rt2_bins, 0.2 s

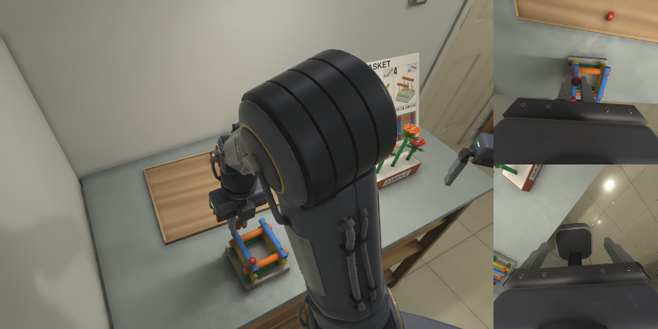R 441 -58 1049, 0 0 -100, 0 -100 0, 110. L 247 429 955, 0 0 -100, 69 -73 0, 17. Base. Camera -128 320 1557, 67 17 -72, 28 -96 4

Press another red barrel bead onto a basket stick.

0 128 128 128 128 128 128 0 127 128 126 128 128 130 255 128 128 128
